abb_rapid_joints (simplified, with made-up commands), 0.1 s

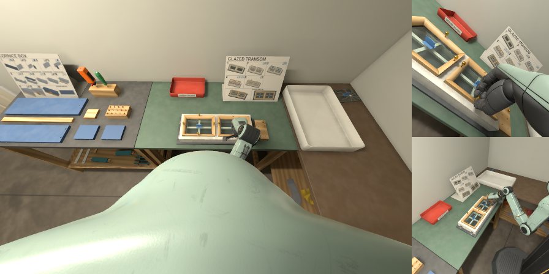R joints 32 0 125 16 -88 -29, 502 -179 98, 4 -9 -99, 100 0 4, 7, tips 19 43 148, 31 68 150, 8 70 149, -13 51 69. Torso joints 692. Base. Head 0 62. Camera 94 0 814, 47 0 -88, 0 -100 0
MoveAbsJ [31.5,-0.2,124.9,15.8,-87.7,-28.7], v10, fine, tool0;
g_MoveTo 7.0;
Set_thumb [18.6,42.9,148.5];
Set_index [30.8,67.7,149.7];
Set_middle [8.4,70.4,148.9];
Set_ring [-13.4,51.3,68.8];
Set_torso [692.5];
Set_base [0.0,0.0,0.0];
Set_head [0.0,61.9];

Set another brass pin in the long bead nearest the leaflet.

MoveAbsJ [32.0,1.5,125.8,16.0,-90.3,-28.4], v100, fine, tool0;
g_MoveTo 18.7;
Set_thumb [19.6,37.1,148.5];
Set_index [30.8,75.5,149.7];
Set_middle [8.4,74.5,148.8];
Set_ring [-13.4,48.8,75.4];
